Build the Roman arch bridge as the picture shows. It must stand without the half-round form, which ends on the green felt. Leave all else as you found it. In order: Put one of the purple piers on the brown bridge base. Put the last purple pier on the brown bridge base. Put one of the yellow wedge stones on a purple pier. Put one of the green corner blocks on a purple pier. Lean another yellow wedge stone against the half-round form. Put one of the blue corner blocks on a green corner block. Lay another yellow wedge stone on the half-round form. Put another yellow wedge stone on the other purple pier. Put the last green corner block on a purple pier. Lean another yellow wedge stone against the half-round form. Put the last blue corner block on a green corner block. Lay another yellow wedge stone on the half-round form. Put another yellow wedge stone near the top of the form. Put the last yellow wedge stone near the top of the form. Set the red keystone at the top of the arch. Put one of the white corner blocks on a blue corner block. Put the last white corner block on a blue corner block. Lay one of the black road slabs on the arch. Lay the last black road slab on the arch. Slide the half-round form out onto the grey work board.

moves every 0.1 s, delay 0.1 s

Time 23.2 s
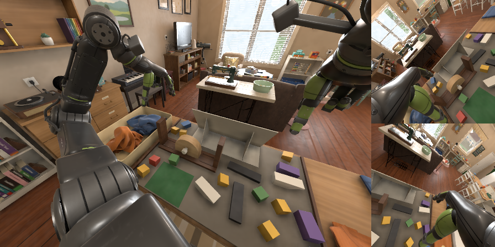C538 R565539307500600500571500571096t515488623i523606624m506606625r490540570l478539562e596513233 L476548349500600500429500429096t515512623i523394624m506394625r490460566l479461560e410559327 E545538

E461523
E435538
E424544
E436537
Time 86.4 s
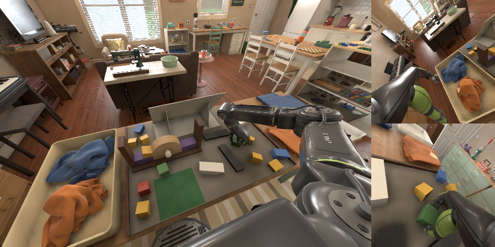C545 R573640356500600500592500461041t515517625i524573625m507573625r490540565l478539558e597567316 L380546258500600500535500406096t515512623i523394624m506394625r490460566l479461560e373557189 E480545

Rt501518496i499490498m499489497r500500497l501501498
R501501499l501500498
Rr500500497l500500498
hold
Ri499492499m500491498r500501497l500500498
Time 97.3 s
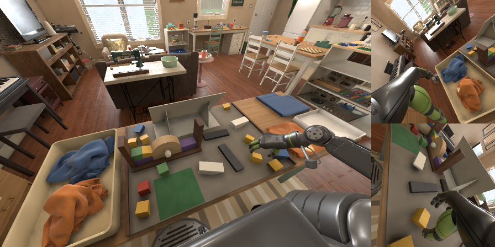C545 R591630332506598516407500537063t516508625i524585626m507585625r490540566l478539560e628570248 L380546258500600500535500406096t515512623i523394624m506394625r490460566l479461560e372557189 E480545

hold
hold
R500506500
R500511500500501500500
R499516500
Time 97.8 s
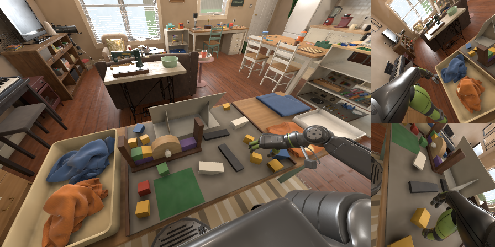C545 R591631332506598516407500537063t516508625i524585626m507585625r490540566l478539560e628570248 L380546258500600500535500406096t515512623i523394624m506394625r490460566l479461560e372557189 E480545

R499519500
R500520501
R500517501t499505500i500495500m500495500e499505503
R500513501
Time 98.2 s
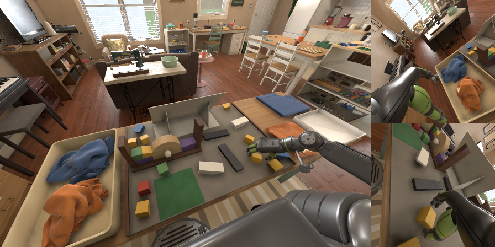C545 R591638332506598516407500538063t516508625i524585626m507585625r490540566l478539560e628570249 L380546258500600500535500406096t515512623i523394624m506394625r490460566l479461560e372557189 E480545

R500508500i500495500m500495500
R499504500t500504500i500495500m500495500
Rt500504500i500495500m500495500
Rt500504500i500495500m500495500
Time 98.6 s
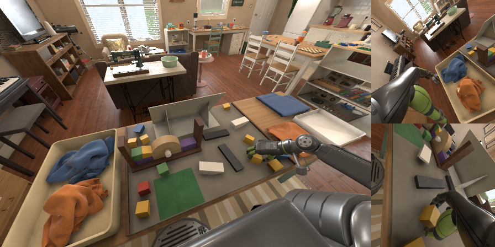C545 R591642332507598516407500538049t515514625i524578626m507578625r490540566l478539560e628571250 L380546258500600500535500406096t515512623i523394624m506394625r490460566l479461560e372557189 E480545

Rt500504500i500494500m500495500
R500502501t500504500i500494500m500495500
Rt501500500i500499500m500498500
Rt501507499i499497499m500498499l500500499
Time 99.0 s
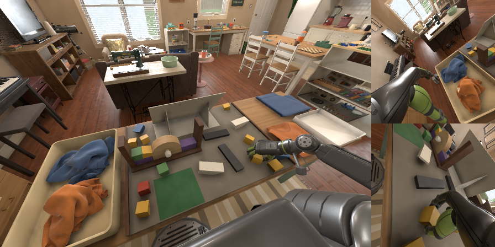C545 R591642332506598516407500538042t515516625i524573626m507573625r490540566l478539560e628571250 L380546258500600500535500406096t515512623i523394624m506394625r490460566l479461560e372557189 E480545

Rt501514498i499494499m499495499r500500497l501500497
Rt501519496i499491498m499493497
Rr500500497l501501497
R500496501t501518497i499489498m500491498r500500497l501501497
R500486501
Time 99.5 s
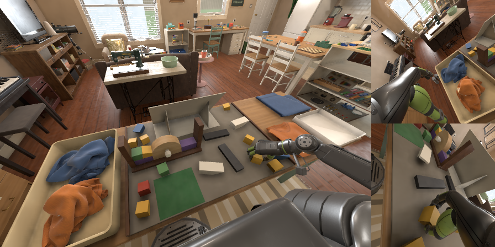C545 R591642332507598516407500538040t515518624i524573625m506573625r490540563l479539557e628571250 L380546258500600500535500406096t515512623i523394624m506394625r490460566l479461560e372557189 E480545

R487481500r500500497l500500498
R466482499
R449484500t501519496i499491498r500501497l500500498e502490516
R442484500e502491522
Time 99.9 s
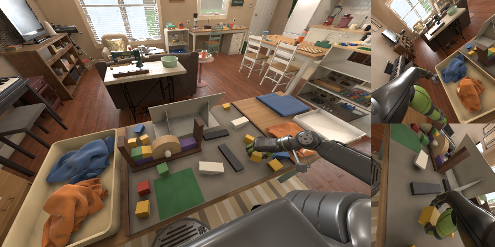C545 R584635332506598516407500538040t515517624i524572625m506572625r490540559l479540554e628569250 L380546258500600500535500406096t515512623i523394624m506394625r490460566l479461560e372557189 E480545

R440483500500501500500
R440484499r499501498l500501499
R440484499499500500500
R440483499
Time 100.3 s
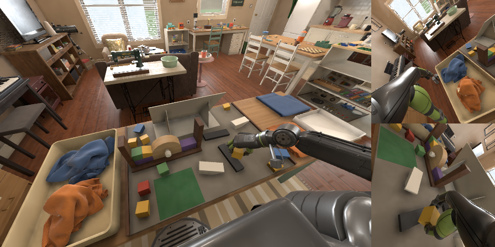C545 R559627331507598517408501538040t514518624i524572625m506573625r490541557l479540552e628563264 L380546258500600500535500406096t515512623i523394624m506394625r490460566l479461560e372557189 E480545

R440483499499502501500r500502499l500501499
R440482499498506502500
R440481500496511503500
R441481500495515503500e456481563
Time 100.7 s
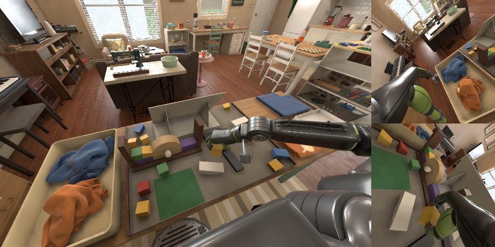C545 R532619331507599514409501541040t514518624i524572625m506573625r490543556l478542551e621554291 L380546258500600500535500406096t515512623i523394624m506394625r490460566l479461560e372557189 E480545

R442482501494517504500e449485557
R441483501494518505500e446484551
R441484502495518505500e439483545
R441486503495517506500e437485536
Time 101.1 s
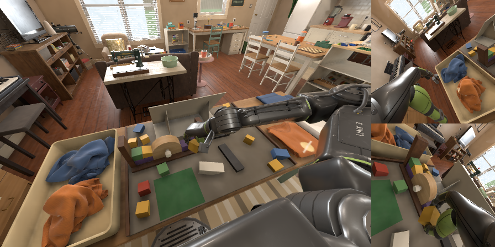C545 R506610331505600505421501561040t514518624i524572625m506573625r490543556l478542551e599547316 L380546258500600500535500406096t515512623i523394624m506394625r490460566l479461560e373557189 E480545

R440489504495517506500
R441491504496517506500
R441495503496517506500
R442502503496517506500e437503511
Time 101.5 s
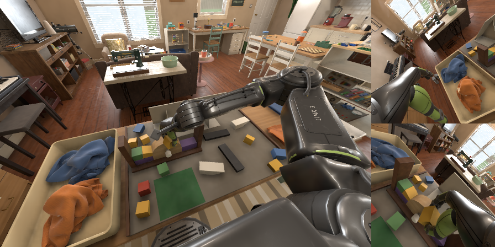C545 R480605332497600497439500580040t514518624i524572625m506573625r490543556l478542551e571543330 L380546258500600500535500406096t515512623i523394624m506394625r490460566l479461560e373557189 E480545

R449511504498515506500e446507506
R463521503499513506500e458514502
R479525502499510505500e473516500
R493522502499507504500
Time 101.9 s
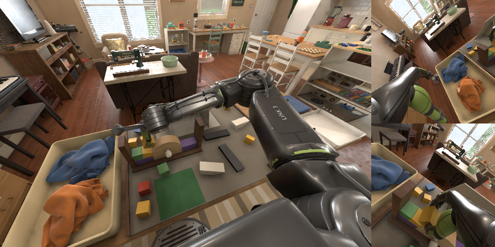C545 R457609333487599494459501591040t514518624i524572625m506573625r490543556l478542551e547548333 L380546258500600500535500406096t515512623i523394624m506394625r490460566l479461560e374557189 E480545

R500515501500504502500
R502506500
hold
hold
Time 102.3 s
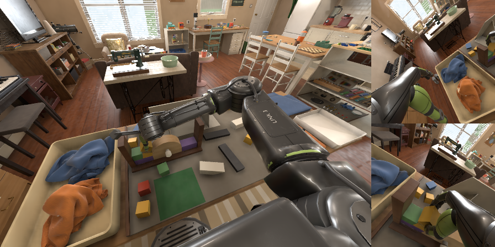C545 R454615334484598494466500594040t514518624i524572625m506573625r490543556l478542551e544552333 L380545258500600500535500406096t515512623i523394624m506394625r490460566l479461560e373556189 E480545

hold
hold
hold
R503500499
hold
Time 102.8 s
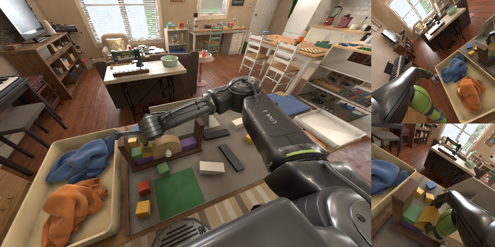C545 R455615334484599494466500594040t514518624i524572625m506573625r490543556l478542551e544552333 L380545258500600500535500406096t515512623i523394624m506394625r490460566l479461560e373556189 E480545

hold
hold
R502504500500501500500
R503508500
R503509500501501499500
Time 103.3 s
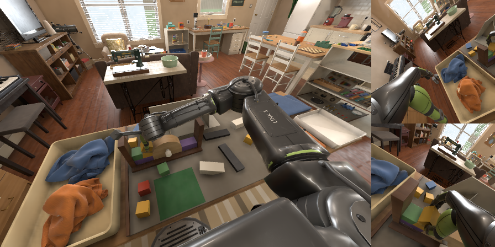C545 R455615334484599494466500594040t514518624i524572625m506573625r490543556l478542551e544553333 L380546258500600500535500406096t515512623i523394624m506394625r490460566l479461560e373556189 E480545

R503509500
R502507500
R502504500
hold
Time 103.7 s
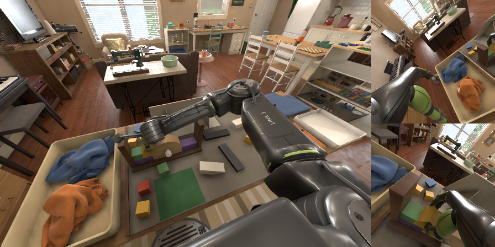C545 R456618334485599495467499594040t514518624i524572625m506573625r490543556l478542551e544554333 L380546258500600500535500406096t515512623i523394624m506394625r490460566l479461560e373556189 E480545

hold
Rt501509499i499495499m500495499
Rt500499500i500499500m500499500
Rt500498500i500502500m500502500
Rt500497500i500504500m500504500
R501501499t500491500i500512500m500512500r500499502l500499501
R501501499t500491500i500511500m500511500r500496504l501497503
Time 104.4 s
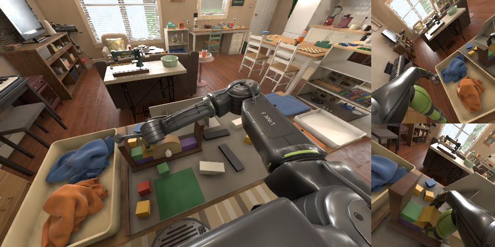C545 R456619334485599495467499594051t515512624i524578626m507578626r490543556l478541551e544554333 L380545258500600500535500406096t515512623i523394624m506394625r490460566l479461560e373556189 E480545

Rt500495500r500499505l501498505
Rr500499503
R501495499t501501500r500501504l500500502
R501486500l500500503
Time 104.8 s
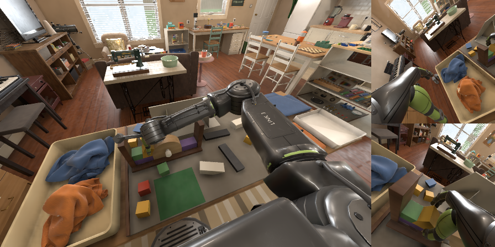C545 R456619334485599495467499594063t514507624i524585626m507586626r490541561l479539555e544555333 L380545258500600500535500406096t515512623i523394624m506394625r490460566l479461560e373556189 E480545

R507475500500501500500t500501500r500500503e507480500
R517467501500502500500e515473499
R531465502500503499500r500500502l500500502
R547471503500504498500r500499501
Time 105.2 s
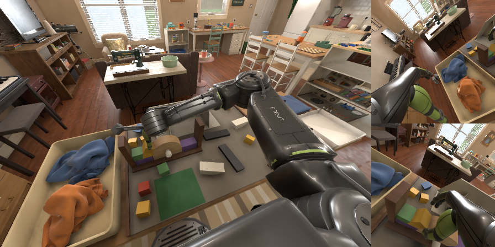C545 R463605335485599496470499595062t515508624i524586626m507586626r490541565l478539559e552546332 L381546258500600500535500406096t515512623i523394624m506394625r490460566l479461560e373557189 E480545

R556477504501504498500r500499501
R559481505500505498500r500499501e555487489
R560485505500505498500e556489484
R560488505500505498500e557493479
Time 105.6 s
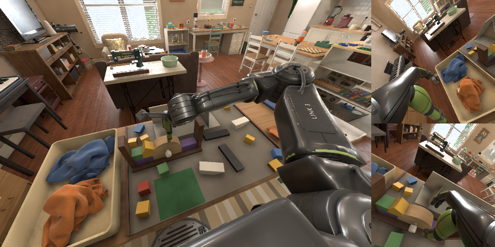C545 R488596337487599498477499597062t515508624i524586626m507586626r490540566l478539560e575541328 L380546258500600500535500406096t515512623i523394624m506394625r490460566l479461560e373557189 E480545

R561491505500505498500e557498473
R561493505500505498500e557502468
R562497505500505497500e555507463
R562499505500505497500e552511458
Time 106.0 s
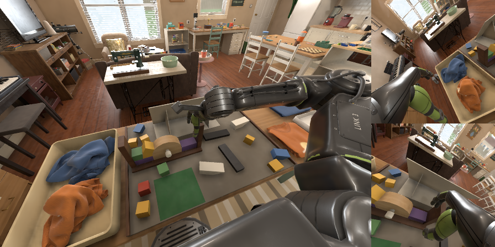C545 R514593340490599499484499599062t515508624i524586626m507586626r490540566l478539560e600543314 L380546258500600500535500406096t515512623i523394624m506394625r490460566l479461560e373557189 E480545

R561502504500505498500e549516453
R561505504500505498500
R561508503500505498500
R560510502500505498500
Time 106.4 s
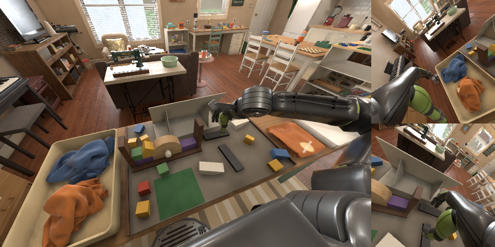C545 R541594341492600500492500600062t515508624i524586626m507586626r490540566l478539560e620552292 L380546258500600500535500406096t515512623i523394624m506394625r490460566l479461560e373557189 E480545

R560513502500505498500
R559516501500505498500e517522445
R558519500500505497500
R556522500500505498500
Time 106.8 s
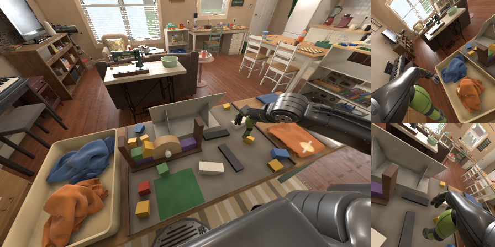C545 R564599342494600500498500600062t515508624i524586626m507586626r490540566l478539560e627559273 L380546258500600500535500406096t515512623i523394624m506394625r490460566l479461560e372557189 E480545

R556525499500505498500
R555527498500505498500
R554529497500505498500e499508465
R553530497500505498500e498507470
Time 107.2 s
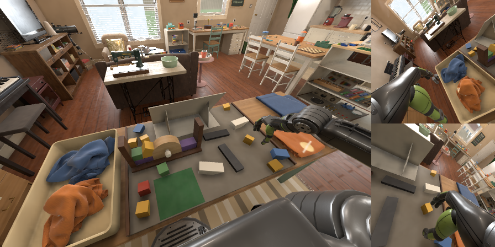C545 R588610341497600500505500600062t515508624i524586626m507586626r490540566l478539560e629564254 L380546258500600500535500406096t515512623i523394624m506394625r490460566l479461560e372557189 E480545

R552531497500505498500e497505478
R551532496500504498500e497503483
R547531496e498501486
R540527496e499499490
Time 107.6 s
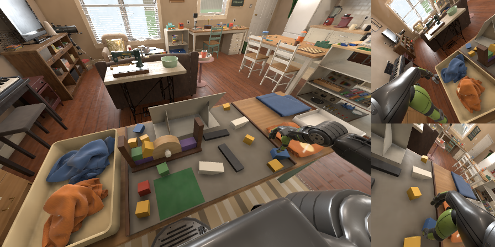C545 R611623339499600500511500599062t515508624i524586626m507586626r490540566l478539560e628566243 L380546258500600500535500406096t515512623i523394624m506394625r490460566l479461560e372557189 E480545

R530522497e499501495
R520516499
R511509500
R504505500
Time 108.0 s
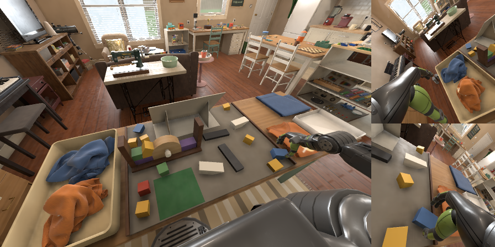C545 R623632338499600500512500599062t515508624i524586626m507586626r490540566l478539560e627566241 L380546258500600500535500406096t515512623i523394624m506394625r490460566l479461560e372557189 E480545

hold
hold
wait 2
R499501501
R497501502
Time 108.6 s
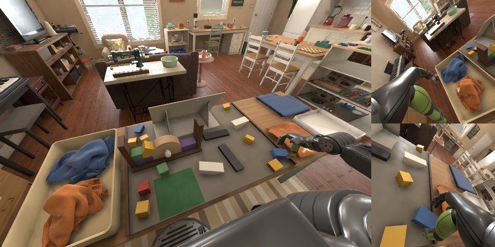C545 R624632338500600500512500599062t515508624i524586626m507586626r490540566l478539560e627566241 L380546258500600500535500406096t515512623i523394624m506394625r490460566l479461560e372557189 E480545

hold
R498502502
R499502501
hold
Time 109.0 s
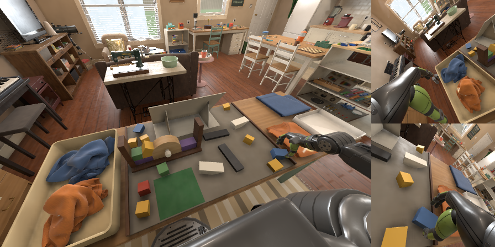C545 R623632339500600500511500599062t515508624i524586626m507586626r490540566l478539560e628566242 L380546258500600500535500406096t515512623i523394624m506394625r490460566l479461560e372557189 E480545

hold
R500505500
R500510500500501499500
R499516501
R499520501t500501500i500499500m500499500
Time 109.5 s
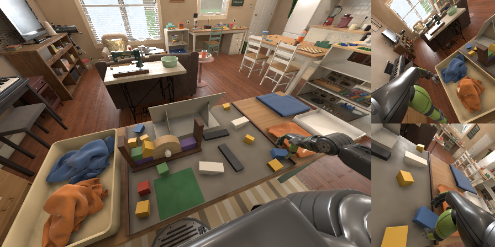C545 R623634338500600500512500599062t515508624i524586626m507586626r490540566l478539560e628566242 L380546258500600500535500406096t515512623i523394624m506394625r490460566l479461560e372557189 E480545

R500518501t500505500i500495500m500495500
R500513500
R499508500t500504500i500495500m500495500
Rt500504500i500495500m500495500
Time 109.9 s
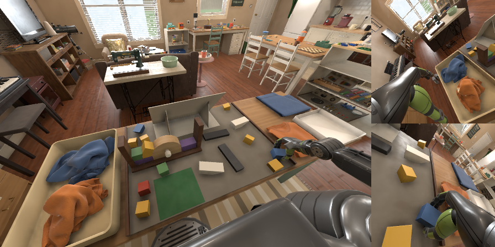C545 R623641338500600500512500599055t515512624i524582626m507582626r490540566l478539560e628567244 L380546258500600500535500406096t515512623i523394624m506394625r490460566l479461560e372557189 E480545

Rt500504500i500495500m500494500
Rt500504500i500495500m500494500
Rt500504500i500494500m500494500
Rt500504500i500494500m500494500
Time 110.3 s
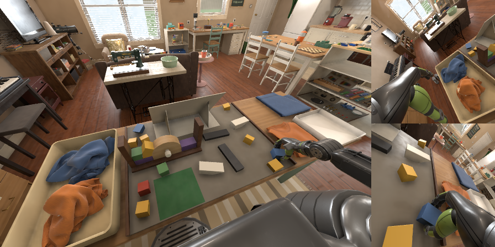C545 R623641338501600500512500599044t515516625i524575626m507575626r490540566l478539560e628567244 L380546258500600500535500406096t515512623i523394624m506394625r490460566l479461560e372557189 E480545

R499502501499500500500t500502500i500499500m500498500
Rt501509499i499497499m500497498r500500499l501500499
R500501500t501516497i499494498m499494497r500500497l501500497
R500496500t502519496i499492498m499492497e499502495
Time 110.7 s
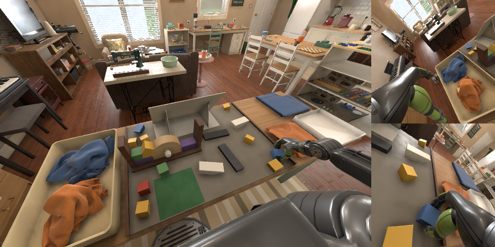C545 R623641339500600500512500599042t515516625i524573626m507573626r490540566l478539559e628567244 L380546258500600500535500406096t515512623i523394624m506394625r490460566l479461560e372557189 E480545

R499487501r500500497l501500497
R488479502500499500500t501518497i499490499m500490498r500500497
R470475502500497500500r500500497l501500498
R457474503500495500500i499490498r500500497l500500498
